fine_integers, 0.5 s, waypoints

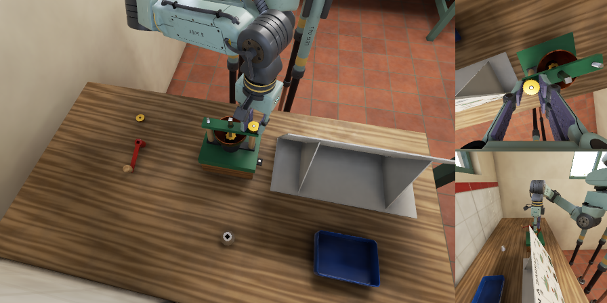R 582 0 209, 0 0 -100, -35 -94 0, 28. Base. Camera 932 11 725, -45 -11 -89, -19 98 -2
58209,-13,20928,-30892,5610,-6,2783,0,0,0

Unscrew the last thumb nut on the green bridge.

58208,-13,20928,-29611,-10441,8,1884,-6,-5,0
